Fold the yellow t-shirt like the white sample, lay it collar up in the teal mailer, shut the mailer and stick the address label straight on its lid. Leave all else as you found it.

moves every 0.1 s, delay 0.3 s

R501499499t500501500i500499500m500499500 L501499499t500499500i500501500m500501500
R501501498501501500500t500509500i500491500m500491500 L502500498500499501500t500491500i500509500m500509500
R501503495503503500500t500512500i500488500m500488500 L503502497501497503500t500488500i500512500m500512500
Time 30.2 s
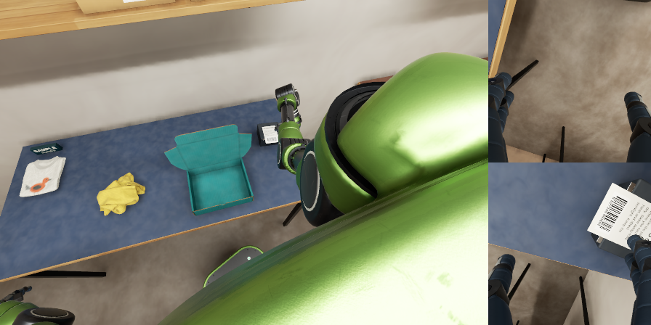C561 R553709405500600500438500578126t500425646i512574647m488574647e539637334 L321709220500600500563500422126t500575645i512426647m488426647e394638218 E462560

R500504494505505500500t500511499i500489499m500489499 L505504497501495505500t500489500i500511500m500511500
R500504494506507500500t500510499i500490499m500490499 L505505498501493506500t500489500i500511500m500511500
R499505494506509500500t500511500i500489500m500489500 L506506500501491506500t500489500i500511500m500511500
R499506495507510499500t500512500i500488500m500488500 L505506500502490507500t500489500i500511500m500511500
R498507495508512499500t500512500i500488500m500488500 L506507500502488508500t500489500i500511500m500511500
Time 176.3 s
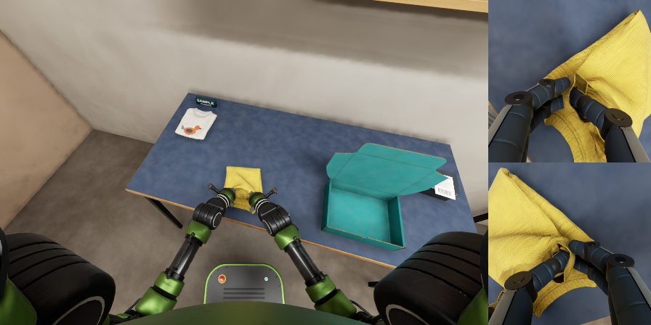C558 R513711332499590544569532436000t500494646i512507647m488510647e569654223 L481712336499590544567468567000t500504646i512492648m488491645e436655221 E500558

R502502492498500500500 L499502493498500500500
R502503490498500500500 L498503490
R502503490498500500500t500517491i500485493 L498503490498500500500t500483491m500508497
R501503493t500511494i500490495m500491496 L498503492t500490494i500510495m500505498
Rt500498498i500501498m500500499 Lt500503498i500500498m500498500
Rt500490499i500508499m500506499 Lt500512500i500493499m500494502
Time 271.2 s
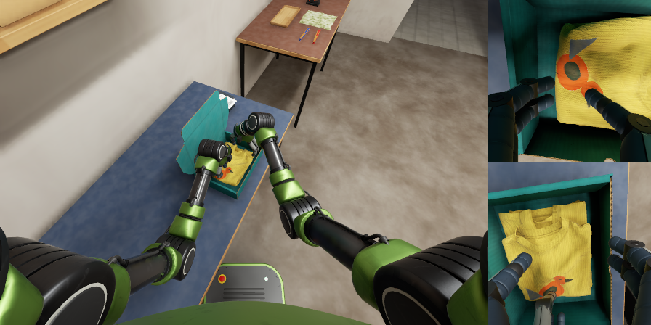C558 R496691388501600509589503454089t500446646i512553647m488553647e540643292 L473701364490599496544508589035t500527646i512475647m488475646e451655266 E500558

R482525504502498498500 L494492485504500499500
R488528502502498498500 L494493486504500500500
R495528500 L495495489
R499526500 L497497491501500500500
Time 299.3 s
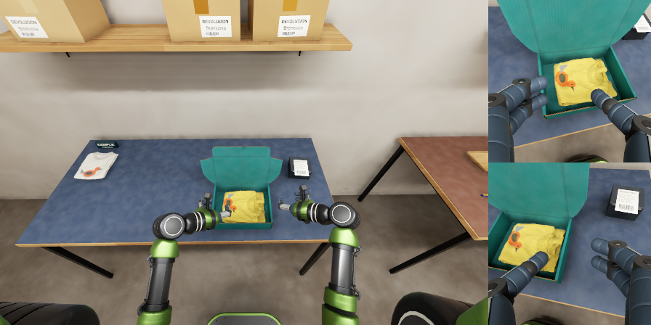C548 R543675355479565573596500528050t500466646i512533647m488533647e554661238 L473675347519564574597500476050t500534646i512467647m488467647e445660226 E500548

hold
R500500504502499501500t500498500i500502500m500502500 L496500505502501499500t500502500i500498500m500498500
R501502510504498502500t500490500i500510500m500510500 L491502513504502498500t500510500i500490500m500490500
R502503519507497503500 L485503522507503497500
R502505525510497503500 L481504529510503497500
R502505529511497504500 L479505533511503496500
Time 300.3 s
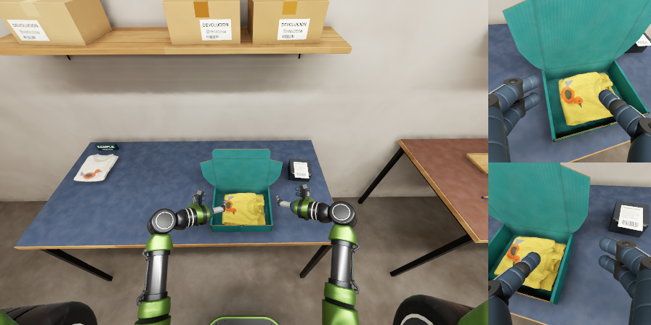C548 R544676365472554579595501532069t500456646i512542647m488542647e555661243 L466677358525553581596499471069t500544646i512458647m488458647e446661232 E500548

R502505530512496504500 L477505535511504496500
R502506530512496504500 L477505536512504496500
R502506530512496505500 L477505536512504496500
R503506530511496505500 L477505535511504496500
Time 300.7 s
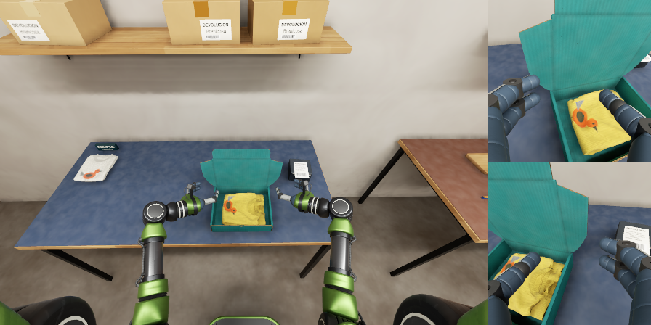C548 R544678376465540585593501537069t500456646i512543647m488542647e558661251 L458678371532540586594499466069t500544646i512457647m488458647e444661244 E500548

R502505528511496504500 L478505533510504496500
R502504524509496503500 L482504528509503497500
R501503518507497502500 L486503521507502497500
L492501511
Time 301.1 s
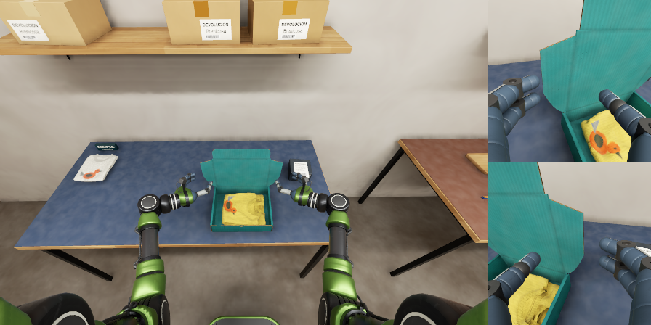C548 R545680387459526587591501542069t500456646i512543647m488542647e561659261 L450680384539526589592499460069t500544646i512457647m488458647e440660258 E500548

R500500503
R500499499501500500500 L499498500501500500500
hold
hold
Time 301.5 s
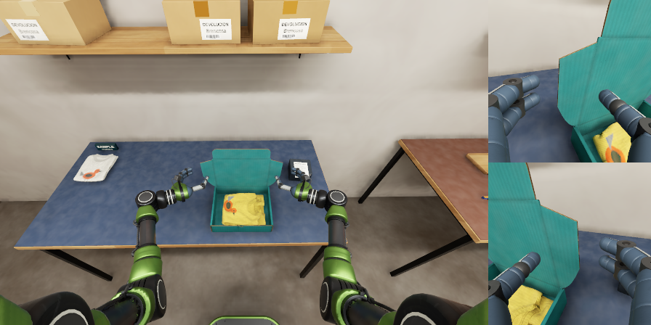C548 R545681393455518588589500545069t500456646i512543647m488542647e563657269 L445681391542518589591500458069t500544646i512457647m488458647e435657268 E500548

R498500503 L502501503
R496500507 L504502507
R494501512 L507502512
R492502515 L508502515
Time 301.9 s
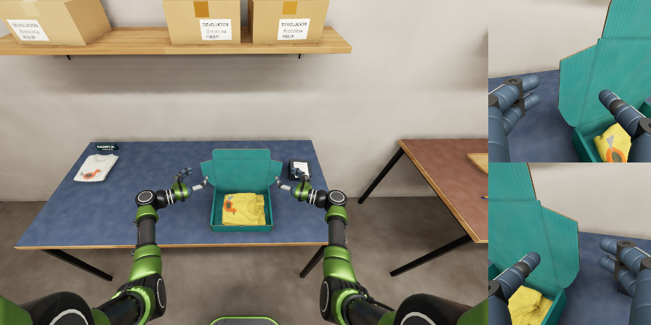C548 R545681393456517588589500545069t500456646i512543647m488542647e563657270 L445681392542517589591500458069t500544646i512457647m488458647e435656269 E500548

R491503518 L509502517
R491503518 L509503518
R491503517 L509502517
R492502515 L509502515
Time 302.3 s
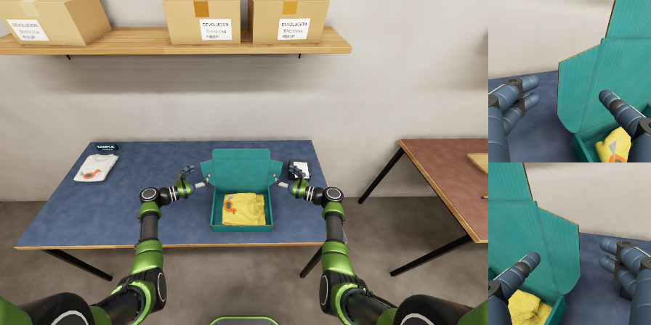C548 R543682398456517588589500545069t500456646i512543647m488542647e563656273 L447682396542517589591500458069t500544646i512457647m488458647e435655272 E500548

R494501511 L506501511
R495501508t500503500i500497500m500498500 L505501508t500498500i500503500m500502500
R496500504t500504500m500497500 L504501504t500496500m500503500
R496500501t500503500i500497500m500497500 L505500501t500497500i500503500m500503500
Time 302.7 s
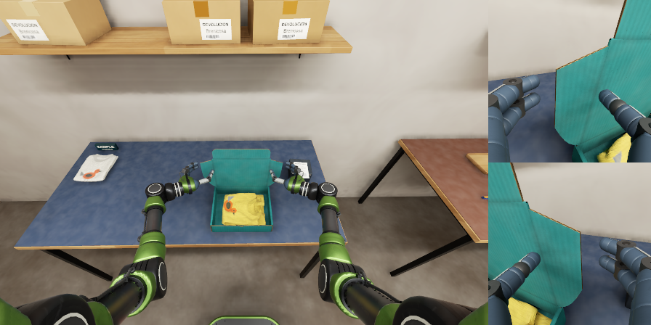C548 R539684404455517588589500545069t500456646i512543647m488542647e563653281 L450683403542517589591500458069t500544646i512457647m488458647e434652279 E500548

R496500499t500503500i500498500 L504499499t500498500i500502500
R496499498t500508499i500494499m500494499 L504499498t500493499i500506499m500506499
R496499497t500505500i500495500m500495500 L503499497t500495500i500505500m500505500
R496499497t500503500i500497500m500497500 L503499497t500498500i500502500m500502500
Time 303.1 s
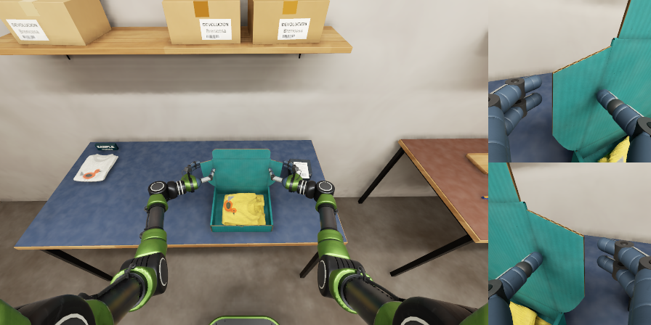C548 R538684406456517588589500545063t500460646i512540647m488540647e563652282 L452684404542517589591500458063t500541646i512460647m488460647e434651281 E500548

R497499497t500508499i500493500m500493500 L503499497t500493499i500506500m500506500
R497499497t500504500i500495500m500495500 L504499497t500495500i500505500m500505500
R497499497t500501500i500499500m500499500 Li500505500m500505500
R497499498t500504500i500496500m500496500 L503499498t500497500
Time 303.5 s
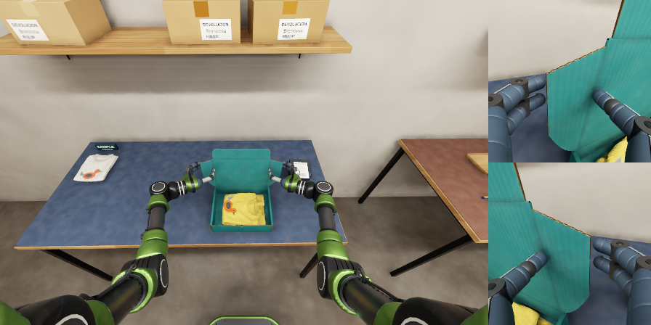C548 R536684405456517588589500545053t500465645i512535646m488535646e563652282 L453684404542517589591500458054t500536645i512464646m488464646e435652280 E500548

R498499498t500501500i500498500m500497500 L502499498t500499500i500502500m500502500
R498499498t500504500i500497500 L502499498500499500500t500496500i500503500m500503500
R498499497500504500500t500499500i500499500m500499500 L502499497500496500500t500501500i500501500m500501500
R498498496500509500500t500497500i500501500m500501500 L503499496500491500500i500499500m500499500
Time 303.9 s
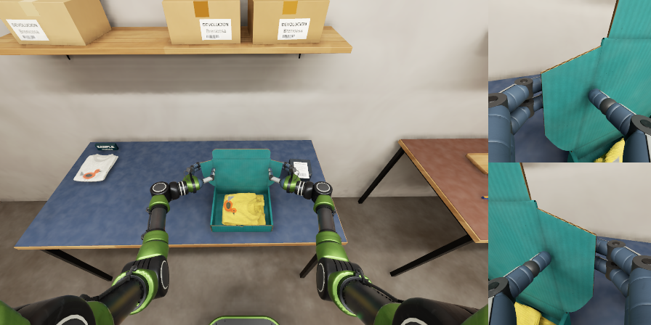C548 R535684405455517588589500545042t500471645i512530646m488530646e562653281 L454684403541517589591500458043t500530645i512470646m488469646e435652280 E500548

R497499495500513500500 L504499495500488500500
R496499494500514500500t500497500i500503500m500503500 L505499494500485500500t500503500i500497500m500498500
R495499494500516500500i500502500 L505499494500484500500i500498500m500498500
R495499494500517501500t500496500i500503500m500503500 L506499494500483500500t500505500i500497500m500497500
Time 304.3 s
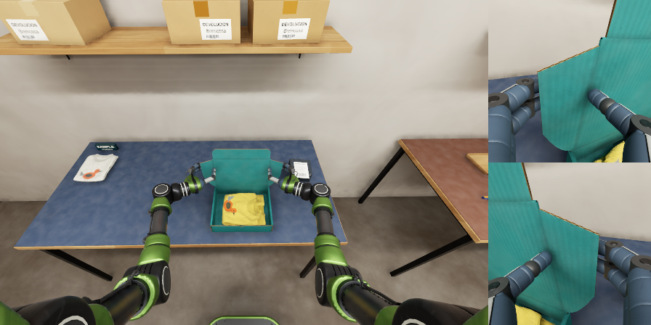C548 R535684404461518590592500539042t500470645i512529646m488529646e561654278 L455684403536517592593500464043t500530645i512471646m488470647e437654276 E500548

R494499494501517501500m500502500 L506499494500483500500m500498500
R493499494501517500500t500494501i500504500m500504500 L506499494500483500500t500506500i500496500m500497499
R492499494500516500500t500495501i500504500 L507499494501484500500t500505500i500496500
R492499494500516500500t500492500i500505500m500504499 L508499494501484500500t500508500i500494500m500497499
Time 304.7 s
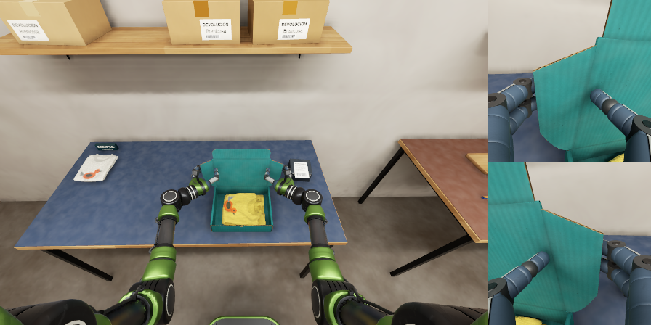C548 R534684403479518596598500521049t500467645i512532646m488534647e558657269 L456684402517518597598500482050t500534645i512468646m488465647e441657268 E500548

R492499494500514500500t500493500i500504500 L509499494500485500500t500507501i500495500m500498500
R491499494500513500500t500491500i500506500m500503499 L510499494500487500500t500508501i500494500m500497500
R490500495500512500500t500493500 L510500495500489500500t500507501
R490500495500511500500t500492500i500505500m500502500 L510500495500490500500t500508500i500495500m500498500
